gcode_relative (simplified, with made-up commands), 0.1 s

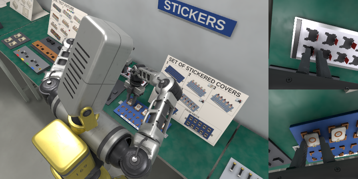R 375 96 27, -34 1 -94, -1 -100 0, 29. L 536 298 26, 0 0 -100, 6 -100 0, 14. Base. Camera -105 -349 899, 49 42 -76, 65 -76 0

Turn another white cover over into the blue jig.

T1 G91 G1 X0.0 Y0.0 Z0.0 A-0.1 B0.2 C0.0 S26.8
